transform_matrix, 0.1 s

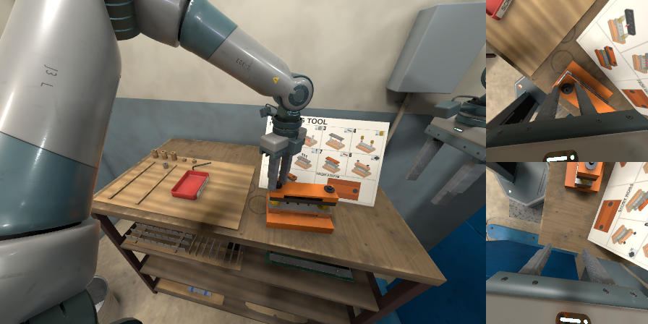R 590 -282 184, 0 0 -100, 97 25 0, 78. L 524 74 137, 0 0 -100, 87 -49 0, 39. Base. Head 22 33. Camera 138 34 463, 77 31 -55, 37 -93 0
right matrix: -0.253 0.967 0.001 0.590 0.967 0.253 -0.003 -0.282 -0.003 0.000 -1.000 0.184; gripper: 0.078
left matrix: 0.485 0.874 -0.001 0.524 0.874 -0.485 0.000 0.074 0.000 -0.001 -1.000 0.137; gripper: 0.039
base: 0.000 0.000 0.000
head: 0.375 0.583

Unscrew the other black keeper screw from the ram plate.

right matrix: -0.253 0.967 0.001 0.590 0.967 0.253 -0.003 -0.282 -0.004 0.000 -1.000 0.184
left matrix: 0.848 0.530 -0.002 0.525 0.530 -0.848 0.000 0.074 -0.002 -0.001 -1.000 0.137
head: 0.373 0.584
